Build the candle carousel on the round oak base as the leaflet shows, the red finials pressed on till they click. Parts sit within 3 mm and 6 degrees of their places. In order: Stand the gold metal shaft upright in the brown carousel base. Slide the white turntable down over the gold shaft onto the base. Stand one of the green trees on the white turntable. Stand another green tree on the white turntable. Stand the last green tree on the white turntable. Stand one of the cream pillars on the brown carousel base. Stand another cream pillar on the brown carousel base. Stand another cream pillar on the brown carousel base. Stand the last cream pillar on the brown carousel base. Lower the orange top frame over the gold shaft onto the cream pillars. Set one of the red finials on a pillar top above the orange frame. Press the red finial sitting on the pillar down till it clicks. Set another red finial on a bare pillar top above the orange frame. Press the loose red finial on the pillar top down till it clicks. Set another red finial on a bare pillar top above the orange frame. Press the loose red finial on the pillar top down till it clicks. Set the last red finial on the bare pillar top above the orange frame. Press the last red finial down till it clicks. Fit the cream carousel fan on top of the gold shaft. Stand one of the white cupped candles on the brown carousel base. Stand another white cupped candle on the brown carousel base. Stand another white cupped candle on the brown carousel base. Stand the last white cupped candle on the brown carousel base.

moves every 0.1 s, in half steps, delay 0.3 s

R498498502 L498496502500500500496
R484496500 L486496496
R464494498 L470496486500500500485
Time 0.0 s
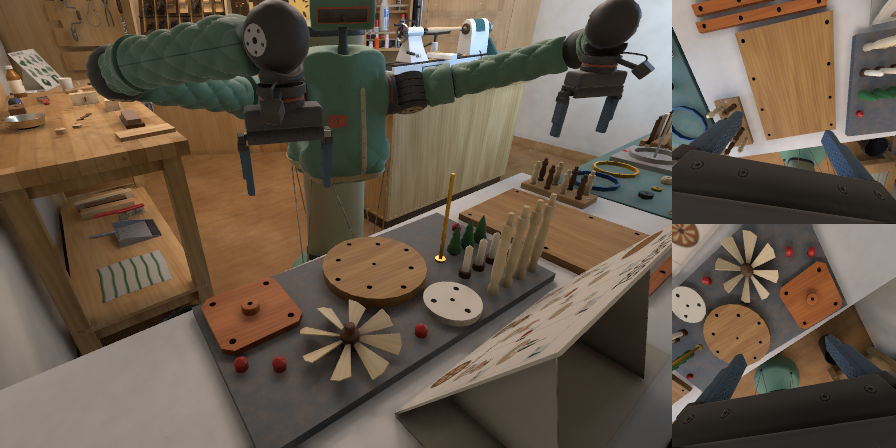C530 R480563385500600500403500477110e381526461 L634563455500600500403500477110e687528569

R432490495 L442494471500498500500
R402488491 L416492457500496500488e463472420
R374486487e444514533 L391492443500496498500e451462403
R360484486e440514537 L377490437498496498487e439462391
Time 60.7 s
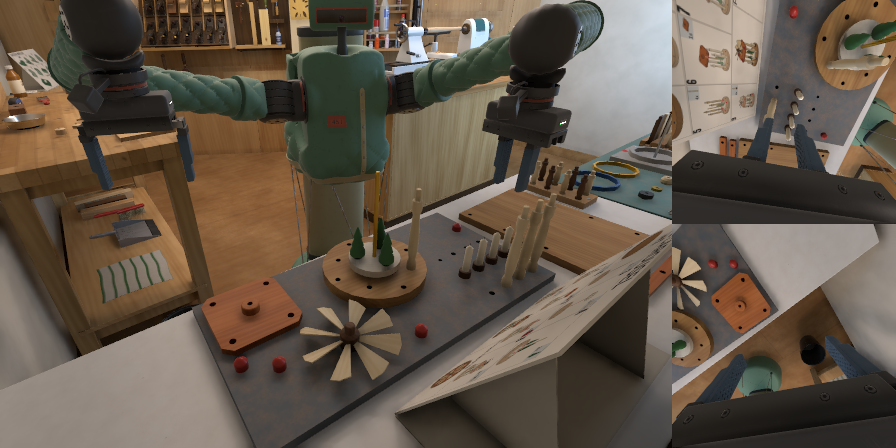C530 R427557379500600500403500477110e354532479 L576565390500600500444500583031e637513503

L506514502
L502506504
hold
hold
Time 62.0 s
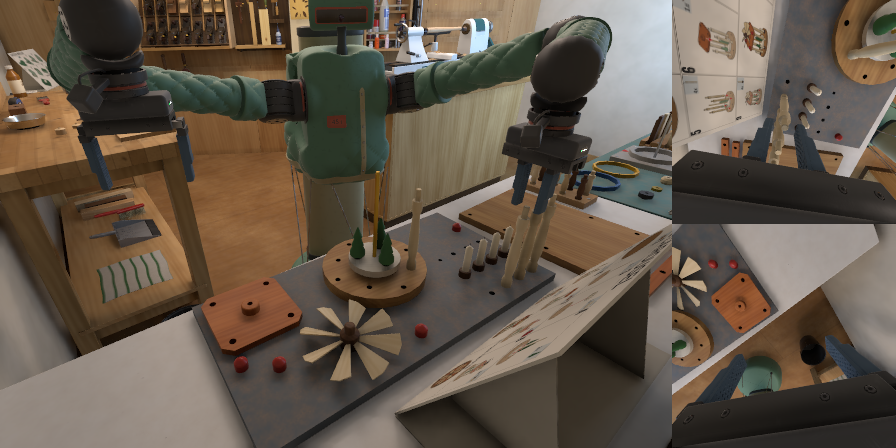C530 R427557379500600500403500477110e355532479 L581577390499600500444499583031e640519503

hold
L500496502498500500469
hold
hold
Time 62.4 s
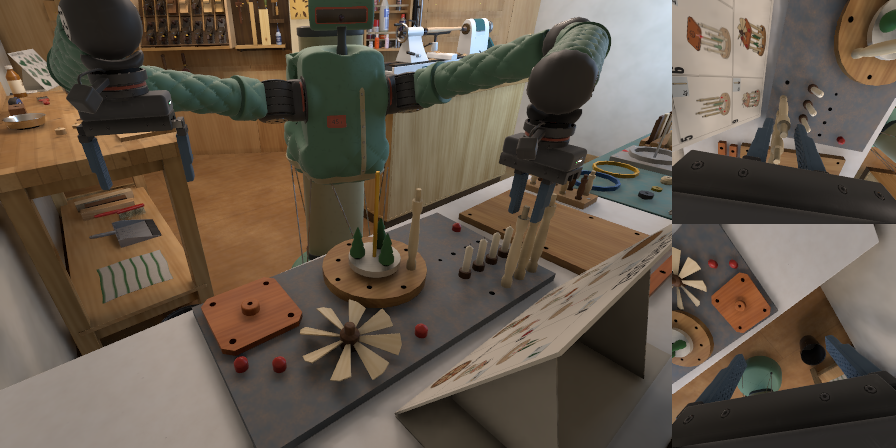C530 R427557379500600500403500477110e355532479 L581579390500600500444499583031e641519503

hold
hold
hold
L502478502
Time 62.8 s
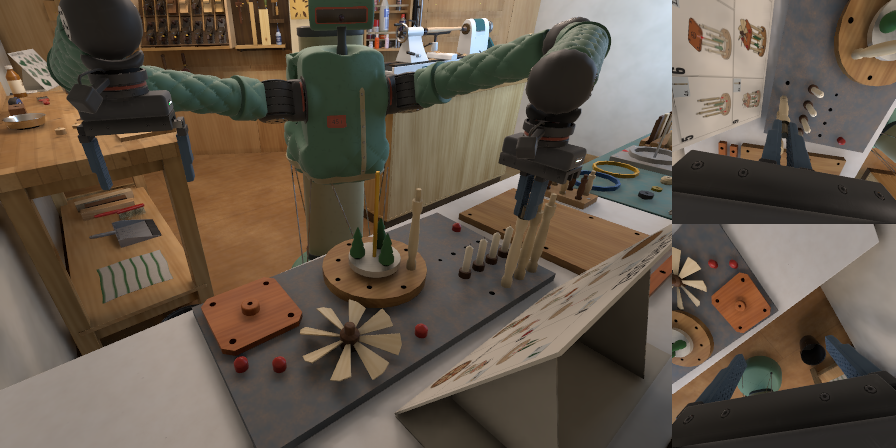C530 R427557379500600500403500477110e355532479 L581579390500600500444500583009e641519503

L500454504
L486428510e476478492
L468412520e468466492
L444400531e462460492
L422404541e458460492
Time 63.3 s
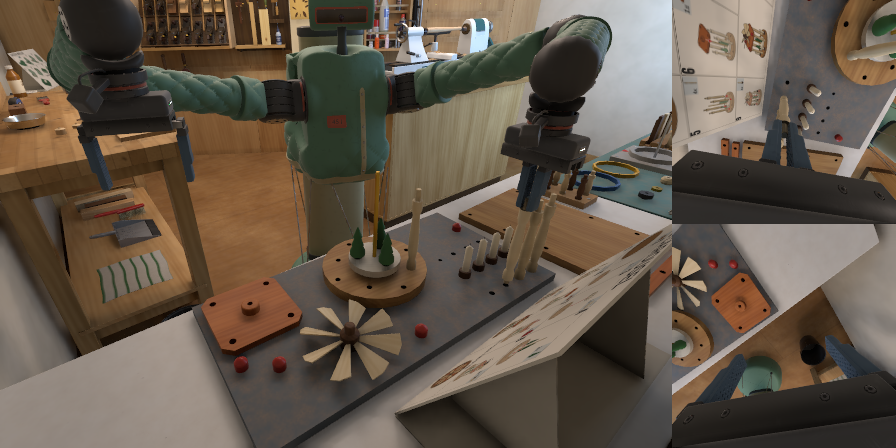C530 R427557379500600500403500477110e354532479 L580571390499600500444500583009e640516504

L404436547e458470486
L391472555e458480482
L383506559e460492476
L379520561e456496472
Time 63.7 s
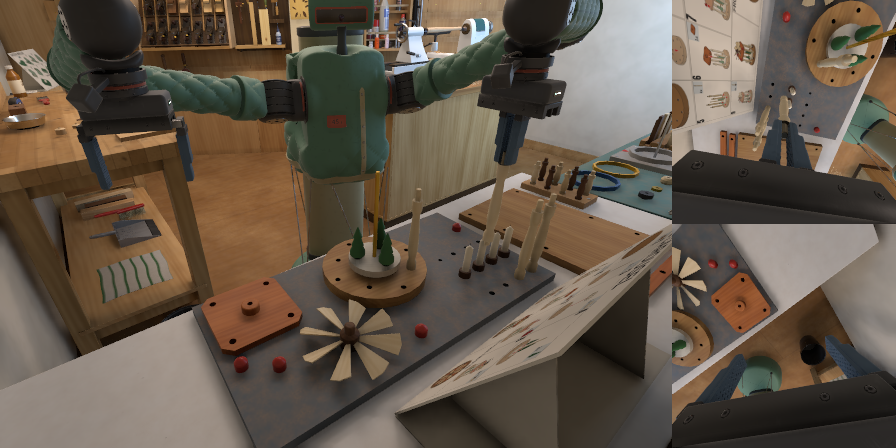C530 R427557379500600500403500477110e355532479 L564553398500600499444501583009e634506505

L377526563e452498470
L383524559e450500469
L398526551e452504468
L422530541e460510470
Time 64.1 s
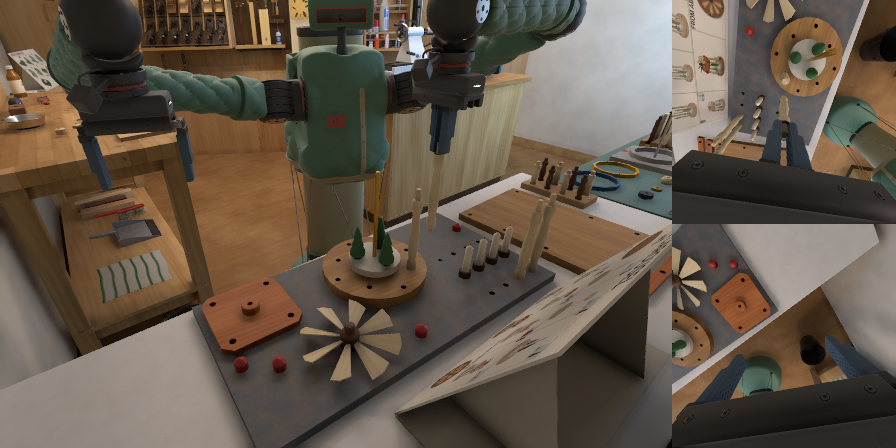C530 R427557379500600500403500477110e355532479 L539557410500600499444501583009e626502503

L456536524e476520474
L482536512e486524476
L498528506e492522482
L502518504e492518484
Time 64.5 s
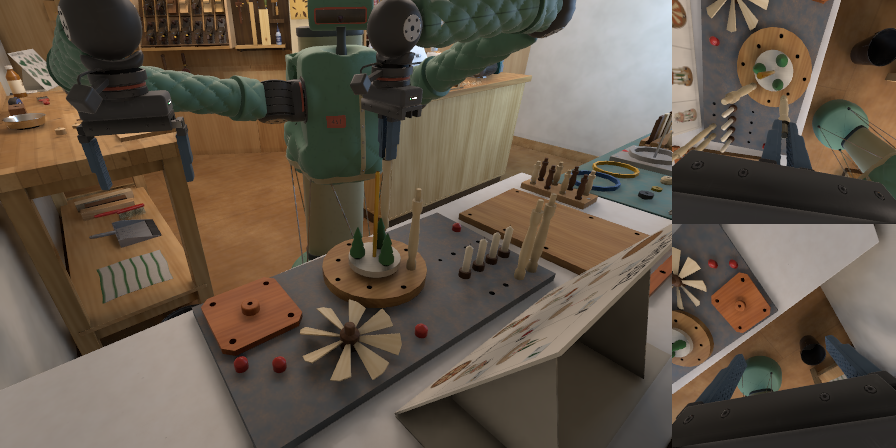C530 R427557379500600500403500477110e355532478 L521563418500600499444500583009e620501499

hold
hold
hold
hold
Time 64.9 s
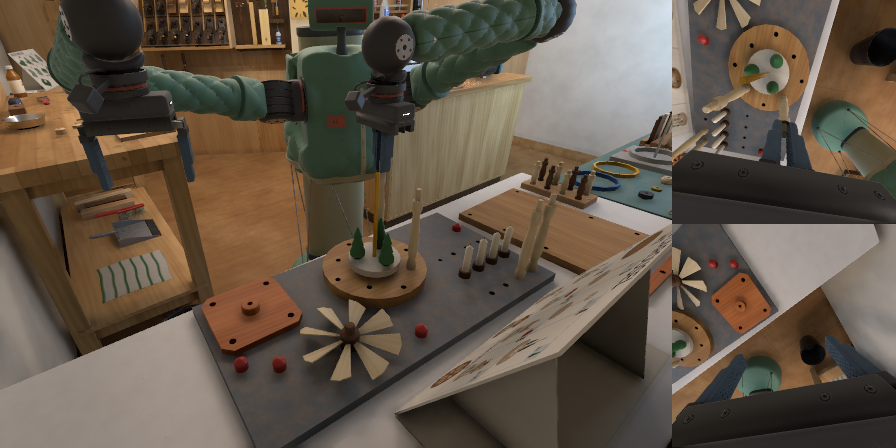C530 R427557379500600500403500477110e355531479 L521568418500600500444500583009e620503498

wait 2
L500504502
L500510504
L500512504
L502508502
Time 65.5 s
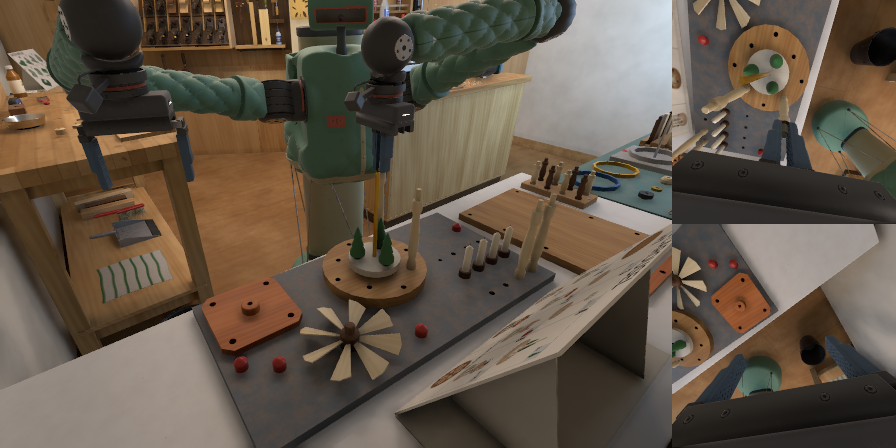C530 R427557379500600500403500477110e355532479 L521568418500600500444500583009e620503498

L502506502
L502506502
hold
hold
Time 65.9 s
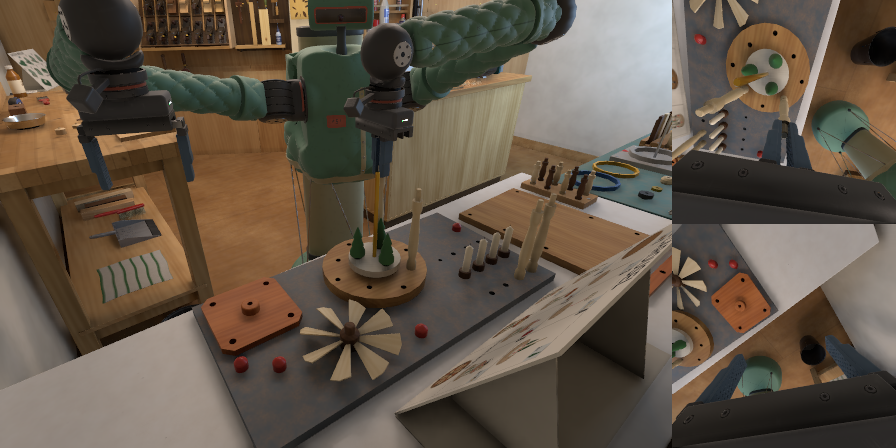C530 R427557379500600500403500477110e355532479 L521571418500600500444500583009e620504497

hold
L502502504
L502506504500500500522
L502506502
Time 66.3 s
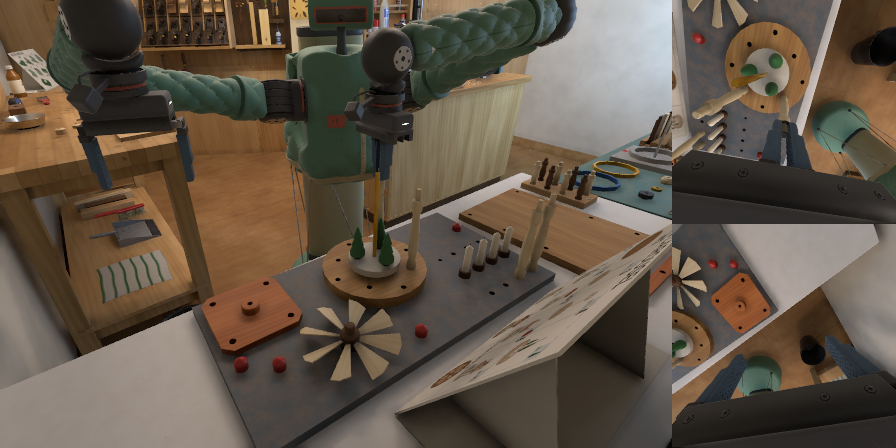C530 R427557379500600500403500477110e355532479 L521572418500600500444500583009e621505497

L500500502
hold
hold
hold
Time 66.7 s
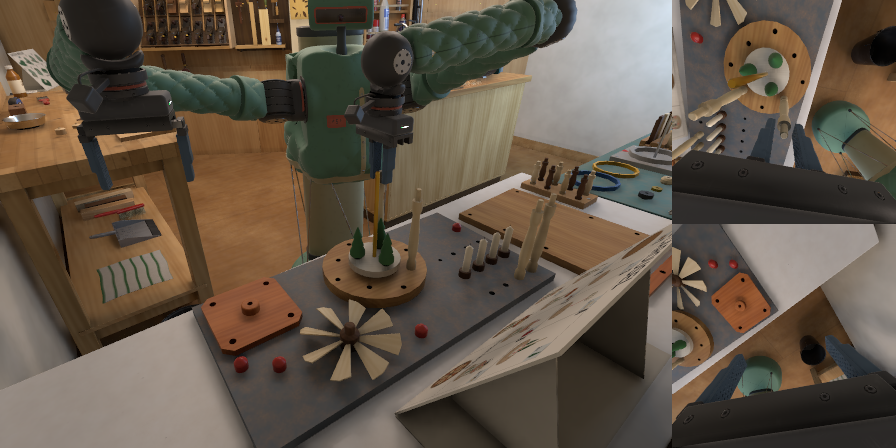C530 R427557379500600500403500477110e355532479 L521574418500600500444500583031e621506497

L502480502
L506464500e488494498
L524462496e498496502
L548468490e514506504
L580480477e530516508
